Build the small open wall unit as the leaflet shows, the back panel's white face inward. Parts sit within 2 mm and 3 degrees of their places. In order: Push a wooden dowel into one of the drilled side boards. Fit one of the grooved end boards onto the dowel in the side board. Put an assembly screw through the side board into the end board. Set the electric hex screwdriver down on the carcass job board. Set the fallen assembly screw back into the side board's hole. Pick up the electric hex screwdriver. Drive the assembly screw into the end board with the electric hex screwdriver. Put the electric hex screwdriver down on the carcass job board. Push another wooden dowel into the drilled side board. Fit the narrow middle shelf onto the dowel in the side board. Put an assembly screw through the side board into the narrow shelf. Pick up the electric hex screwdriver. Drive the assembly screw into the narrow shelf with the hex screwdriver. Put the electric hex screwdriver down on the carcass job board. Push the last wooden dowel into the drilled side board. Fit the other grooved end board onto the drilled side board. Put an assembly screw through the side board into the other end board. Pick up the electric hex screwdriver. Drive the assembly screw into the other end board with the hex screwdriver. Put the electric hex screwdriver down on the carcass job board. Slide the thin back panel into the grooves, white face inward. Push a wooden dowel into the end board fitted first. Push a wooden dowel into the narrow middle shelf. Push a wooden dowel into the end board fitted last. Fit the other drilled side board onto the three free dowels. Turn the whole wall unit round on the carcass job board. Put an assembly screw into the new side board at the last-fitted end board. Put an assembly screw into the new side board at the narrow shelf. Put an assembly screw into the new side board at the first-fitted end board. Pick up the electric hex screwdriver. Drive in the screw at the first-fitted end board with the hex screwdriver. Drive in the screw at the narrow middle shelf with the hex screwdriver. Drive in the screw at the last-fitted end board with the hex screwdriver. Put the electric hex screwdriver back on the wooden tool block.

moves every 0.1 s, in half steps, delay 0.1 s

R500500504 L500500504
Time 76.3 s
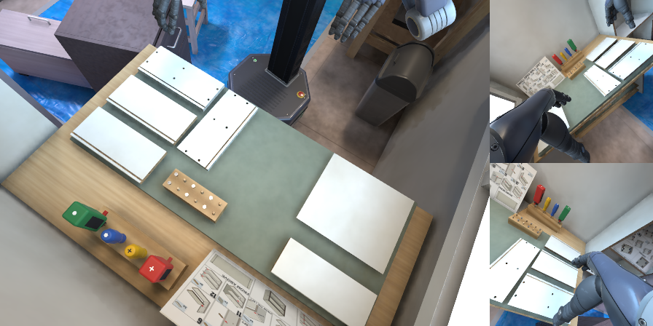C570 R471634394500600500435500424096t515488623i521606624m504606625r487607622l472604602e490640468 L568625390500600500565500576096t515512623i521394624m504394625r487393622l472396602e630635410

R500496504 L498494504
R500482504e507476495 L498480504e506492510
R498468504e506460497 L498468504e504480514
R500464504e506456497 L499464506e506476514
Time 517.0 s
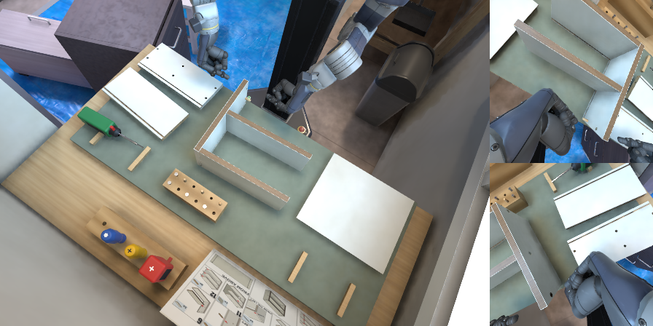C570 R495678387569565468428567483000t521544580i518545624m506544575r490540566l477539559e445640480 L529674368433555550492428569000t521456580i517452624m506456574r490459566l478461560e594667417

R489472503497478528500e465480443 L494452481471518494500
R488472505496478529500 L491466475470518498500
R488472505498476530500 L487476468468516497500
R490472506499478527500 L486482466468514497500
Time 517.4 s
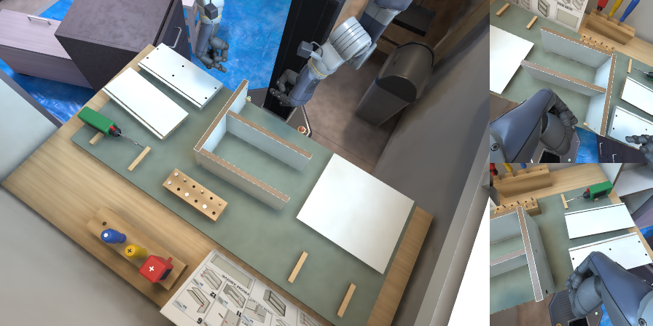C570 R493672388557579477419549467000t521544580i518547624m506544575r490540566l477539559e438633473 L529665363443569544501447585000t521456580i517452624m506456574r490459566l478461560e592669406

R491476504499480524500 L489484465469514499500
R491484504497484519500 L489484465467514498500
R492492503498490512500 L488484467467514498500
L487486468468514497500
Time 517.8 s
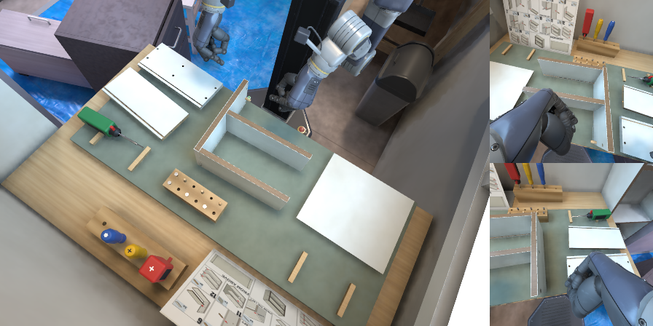C570 R491666389545587482417534455000t521544580i518547624m506544575r490540566l477539559e434629468 L527661355448580531510470595000t521456580i517452624m506456574r490459566l478461560e591670402

R493502501500498500500 L488486467468514497500
L486486466470514498500
R496504500 L486488466470516498500
L485490465472518492500
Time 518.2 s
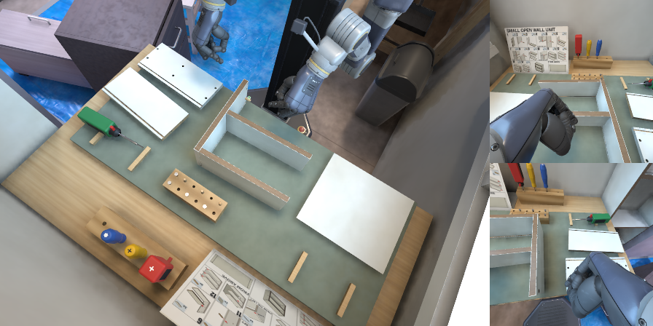C570 R491666389544588483417533454000t521544580i518547624m506544575r490540566l477539559e434629468 L526657347453587516521493598000t521456580i517452624m506456574r490459566l478461560e591670400

L482494466474520489500
L478498464478522486500
L478500464480522483500
L477500466481522481500
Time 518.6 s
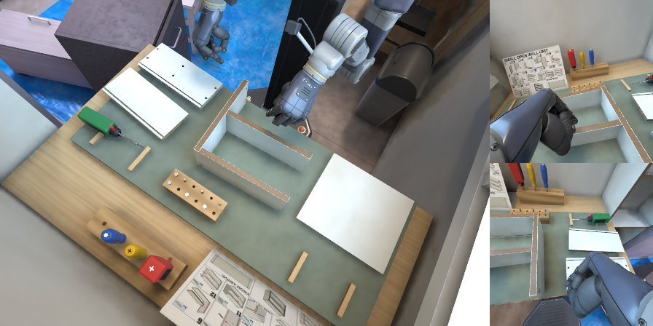C570 R491666389544588483417533454000t521544580i518547624m506544575r490540566l477539559e434629467 L524656339462592507534507594000t521456580i517452624m506456574r490459566l478461560e589669394

L478502468481524481500
L479502466480524483500
L479502466482524484500e503492468
L478502468482522484500
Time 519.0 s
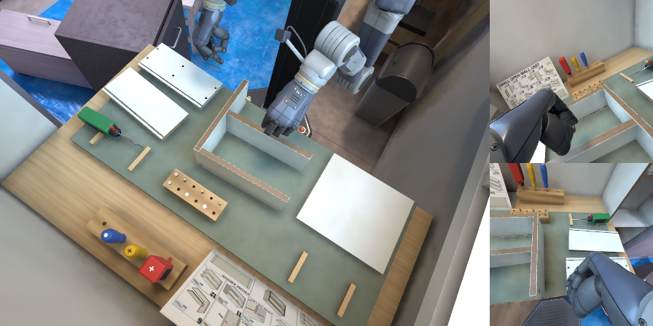C570 R491666389544588483417533454000t521544580i518547624m506544575r490540566l477539559e434629468 L520656330478598497554515583000t521456580i517452624m506456574r490459566l478461560e586667381

L480502469483520484500
L484502478488514489500
L490502485492508494500
L494502495496504495500
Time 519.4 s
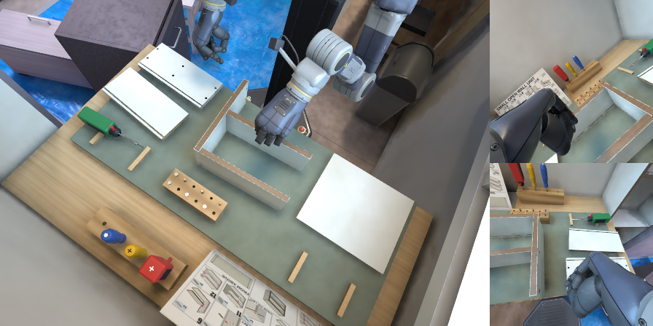C570 R491666389544588483417533454000t521544580i518547624m506544575r490540566l477539559e434629468 L518656324487599488566517573000t521456580i517452624m506456574r490459566l478461560e585666376

hold
hold
hold
Lt500499502i500497501m500500501
Lt499502518i499482504m500499512r500501505l500501501
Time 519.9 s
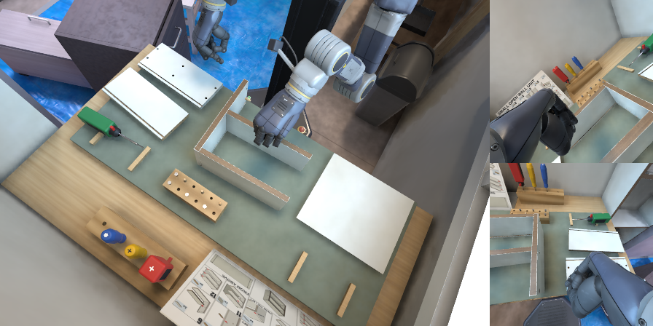C570 R491666389544588483417533454000t521544580i518547624m506544575r490540566l477539559e434629468 L518656324488599487567517572000t521456580i517452624m506456574r490459566l478461560e585666376

Lt497519538i500468505m499490532r499499525l501503514
Lt495542540i502451500m498461546r498473550l499490538
Lt496551522i504463497m498441535r498446547l495456546
Lt498535505i504476495m499457516r499438526l494435525
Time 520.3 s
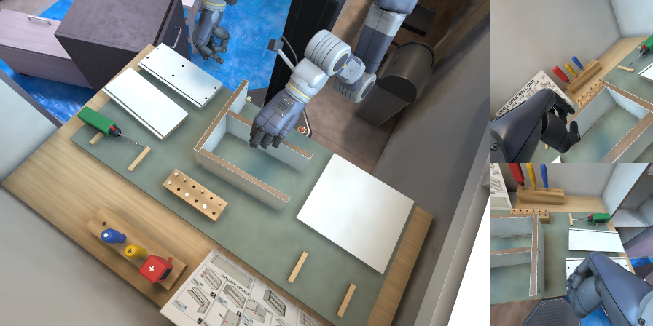C570 R491666389544588483417533454000t521544580i518547624m506544575r490540566l477539559e434629468 L518656324488599487567517572048t517484624i518409628m504433618r489447609l477459590e585666376

Lt499518498i502490497m500476501r500465506l496451504
Lt499507499m500490500r500484498l498475493
Lr500493498l500492496
Lm500497500l500496498
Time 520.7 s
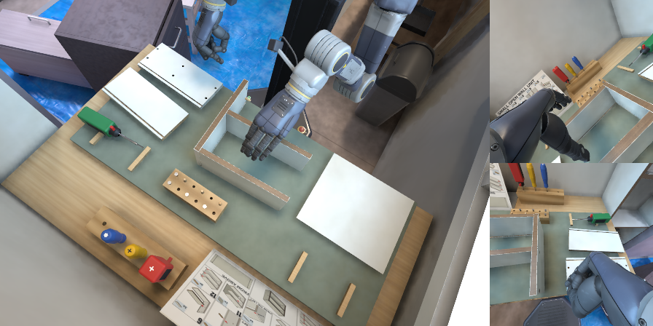C570 R491666389544588483417533454000t521544580i518547624m506544575r490540566l477539559e434629468 L518656324488599487567517572096t515511623i521397625m504397625r488398623l472399604e585666376

Rt500500501i499502501
Rt498499514i498518504m499502507r500500502
Rt496482536i498547502m498517528r499504520l501499510
Rt496452539i501569489m498554539r498534545l498512535
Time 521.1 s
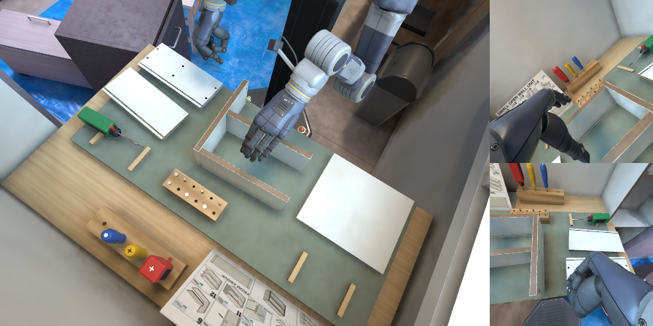C570 R491666389544588483417533454000t520544589i516558627m506545580r489540568l477538560e434629468 L518656324488599487567517572096t515512623i521396625m504394625r488393621l472396602e585666376

Rt495428514i503563478m498575525r498571541l494550543
Rt495440493i504534483m500567503r499584513l492580517
Rt498466484i504515489l494571488
Rt501489491i503504496r500523490
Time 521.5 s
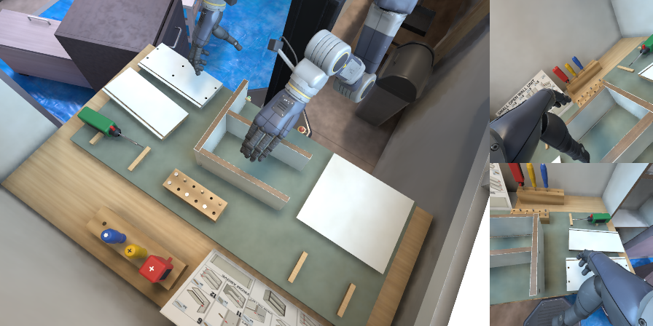C570 R491666389545588483417533454096t514471613i519627610m504623612r487618611l470603602e434629468 L518656324488599487567517572096t515512623i521396625m504394625r488393621l472396602e585666376

Rt501496495r500507496l500511488
R491506500t501503503i500494505m500495504r500497504l502497503 Lt500495501i500505500m500506500r500507500l500504502
R480508496500498504500t500504504i500495504m500495504r500496504 Lt500489501i500511500m500512500r500513500l500509505
R462510491500494509500t500504504i500495504m500495504r500494505 Lt500486501m500512500r500513500l500510505
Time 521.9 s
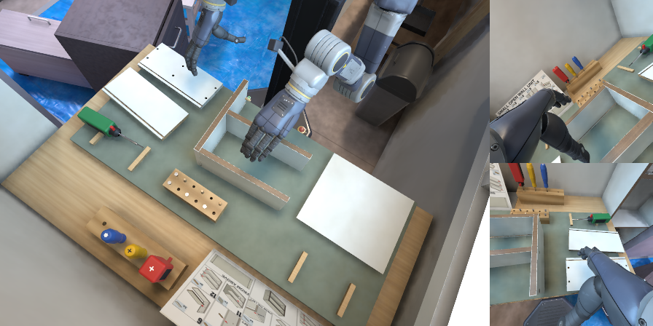C570 R490666389544588483417533454096t515466609i521626610m504627611r488628607l471620590e434628468 L518656324488599487567517572095t515509624i520401626m504397625r488398621l472400604e585666376

R439512486500488513500t500504503i500496503m500496504r500495503e486474488 Lt500487500i501506498m500512500r500513500l500511504
R424514481498486517500m500497503e483466493 Lt500488500i501509499m500512500r500513500l501511502
R413516477499484520500i500499500m499500500 Lt500488500i500513500m500512500r500512500l500511501
R407518476500482522500t500505503i500496502m500498501 Lt500488500i500513500m500512500r500512500l500511500
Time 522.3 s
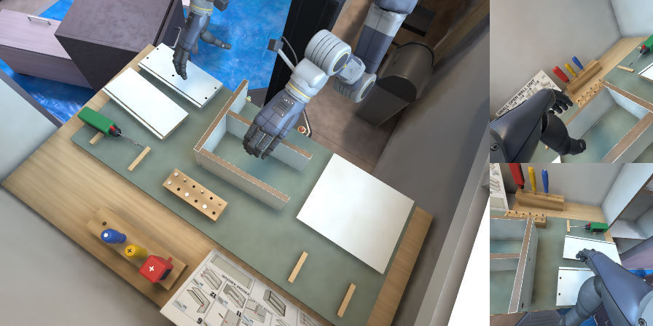C570 R477668385535593486419522446096t515471613i521621614m504622615r488622611l472617592e432621473 L518656324488599487567517572063t515492624i521414625m504414625r488416621l473415609e585666376

R407522476497482523500t500501500i500501500m500499500 Lt500489500i500513500m500512500r500511500l500510500
R409528475497484523500t500506503i500496502m500497501e490478488 Lt500491500i500505500m500505500r500505500l500504500
R413538477498486521500t500498499i500501500m500501500 Lt500498500i500504500m500505500r500504500l500503500
R418548479499486520500 Lt500498500i500502500m500503500
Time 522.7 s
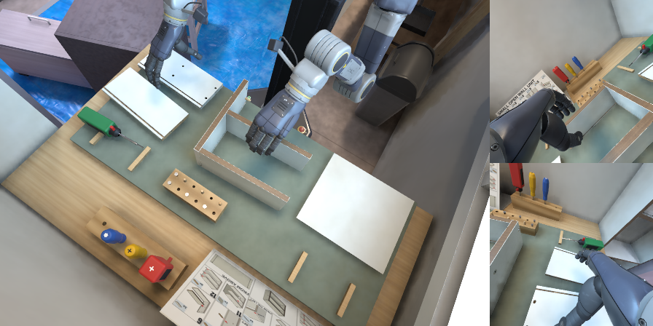C570 R457673380520597488424508435096t515475615i521619615m504620616r488622611l472617592e431615476 L518656324488599487567517572038t515479624i521427625m504426625r488427621l472425609e585666376

R423558480499486520500 Lt500498500m500502500
R429562481498486517500 Lt500499500i500500501m500501500
R434562483499488515500e499516477 Lt500497499i500501500m500501500
R442554485499490515500e499514477 Lt500499500i500501500
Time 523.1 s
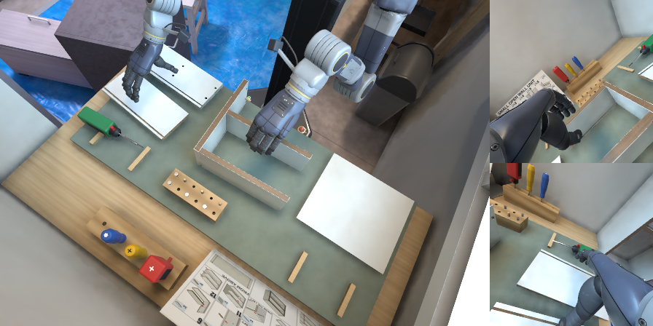C570 R442684376509599489430498428096t515472614i521621615m504622616r488622611l472617592e431616476 L518656324488599487567517572035t515478625i521428625m504428625r488429621l472426609e585666376

R459540488499492511500
R474528493499496506500 Lt500501500
hold
R494506499
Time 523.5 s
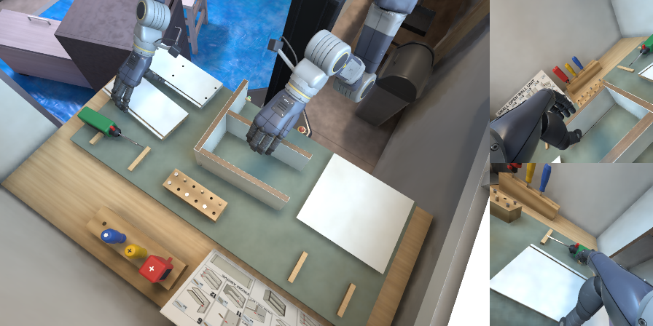C570 R432692373501599488436492424096t515472614i521621615m504622616r488622611l472617592e431619473 L518656324488599487567517572033t515477624i521429625m504429625r488429621l472426609e585665376

hold
hold
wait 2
R498516499
R499530497
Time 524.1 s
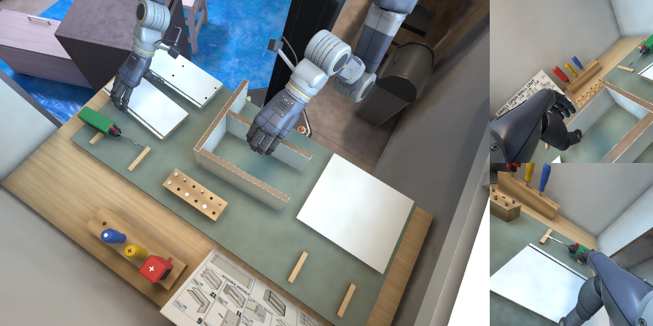C570 R432692373501599488435491424096t515472614i521621615m504622616r488622611l472617592e431619473 L518656324488599487567517572033t515477624i521429625m504429625r488429621l472426609e585665376

R497540496
R496542498
R498534499
R498522499
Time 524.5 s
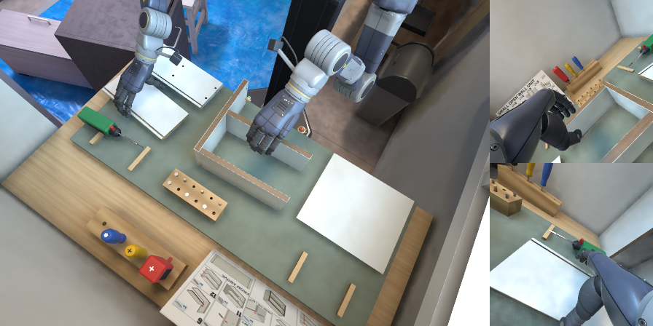C570 R432700372501599488435492424096t515472614i521621615m504622616r488622611l472617592e433625472 L518656324488599487567517572033t515477624i521429625m504429625r488429621l472426609e585665376

R496512500
hold
hold
hold
Rt500505503i500494504m500494504r500497503l500495505
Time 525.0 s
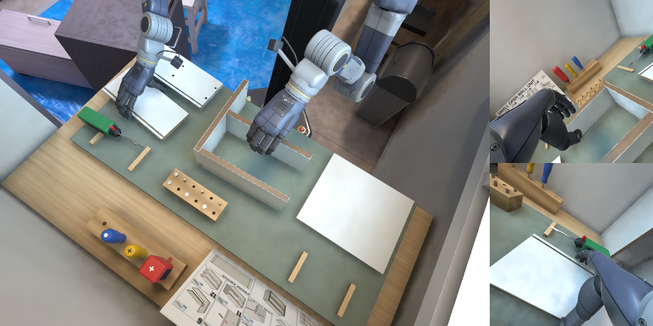C570 R432702372501599488435491424096t515472614i521621615m504622616r488622611l472617592e434626472 L518656324488599487567517572033t515477624i521429625m504429625r488429621l472426609e585665376

hold
Ri500494504m500494504r500496503l500495504
Rt500500501i500495503m500495503r500495503l500494505
Rt500497498i500495503m500495503r500495503l500491506
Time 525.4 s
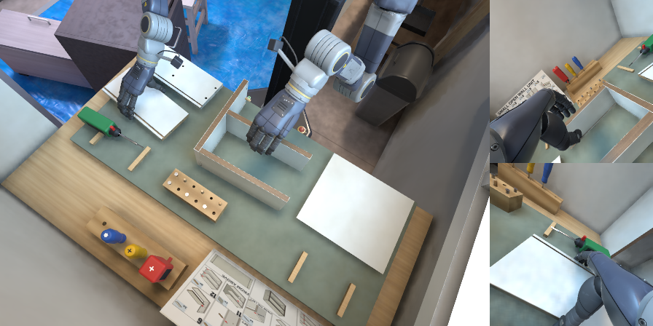C570 R432702372501599488435491424096t515476616i521615619m504616620r488618615l472610599e434626472 L518656324488599487567517572033t515477624i521429625m504429625r488429621l472426609e585665376

Ri500499500m500495503r500496503
Rt500499499i500499501m500499500r500496503l500498501
Rt500508504i500495502m500499500r500493504l500502499
Rt500516506i500491503m500496500l500503498
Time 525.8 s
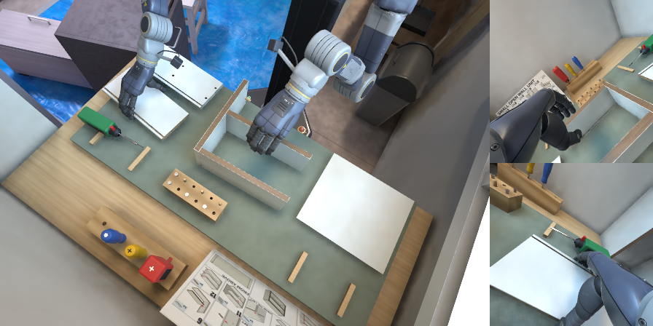C570 R432702372501599488435491424096t515476616i521613620m504612622r488612619l472602603e434626472 L518656324488599487567517572033t515477624i521429625m504429625r488429621l472426609e585665376

Rt501520507i500488504m500494501r500496501
Rt500515505i500488504m500494501r500494502
Rt499513504i500487504
Rr500494502
hold
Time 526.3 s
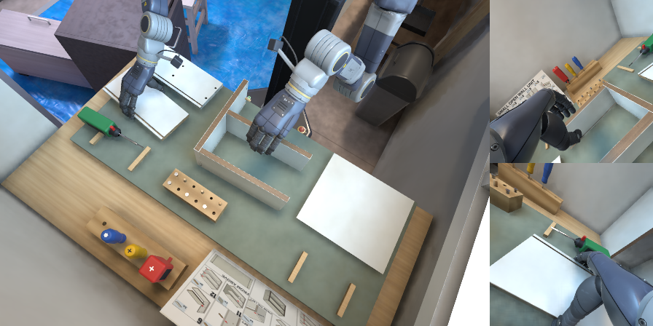C570 R432702373501599488435492424096t516481620i521613620m504612622r488612619l472603603e434625472 L518656324488599487567517572033t515477624i521429625m504429625r488429621l472426609e585665376

hold
Rt498512502m500493501
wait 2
R496504498t497510503i500485505r501493502
R496502498e496498491
R496500498
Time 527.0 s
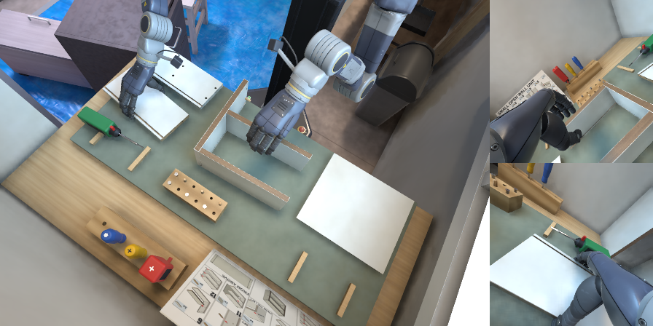C570 R432701372501599488435492424096t516481619i521612620m504612622r488612619l472603603e433625472 L518656324488599487567517572033t515477624i521429625m504429625r488429621l472426609e585666376

R498496499t496511502i500486504
R497494501 L496502500
R496494500
R496496500
